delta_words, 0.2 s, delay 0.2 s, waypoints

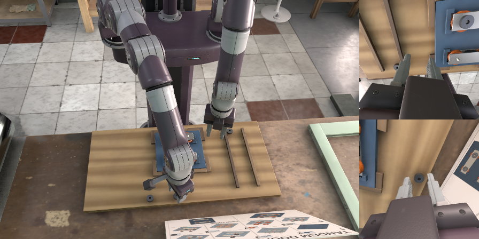R 17 848 370, 0 100 0, 56 0 -83, 35. L 150 812 579, 0 100 0, -98 0 19, 36. Base. Camera 899, 2 79 62, 100 -3 0

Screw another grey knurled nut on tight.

R left 1 tipaway 0 L right 33 down 10 away 27 ccw 49 B500500500
